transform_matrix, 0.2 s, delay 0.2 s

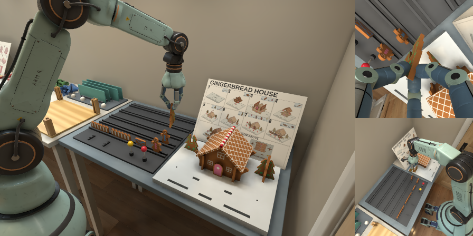R 424 -249 209, 0 3 -100, 16 -99 -3, 4, tips 0 -13 146, 7 5 144, -7 5 144. Base. Camera -267 -554 573, 81 33 -49, 39 -92 1
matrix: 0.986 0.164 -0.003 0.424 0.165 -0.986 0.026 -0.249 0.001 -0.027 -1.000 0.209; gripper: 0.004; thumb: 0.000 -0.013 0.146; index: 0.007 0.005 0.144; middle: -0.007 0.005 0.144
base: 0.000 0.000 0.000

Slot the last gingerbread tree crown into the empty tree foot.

matrix: 0.996 -0.087 -0.005 0.411 -0.087 -0.996 0.033 -0.329 -0.008 -0.032 -0.999 0.208; gripper: 0.000; thumb: 0.000 0.005 0.136; index: 0.003 -0.008 0.139; middle: -0.002 -0.009 0.138
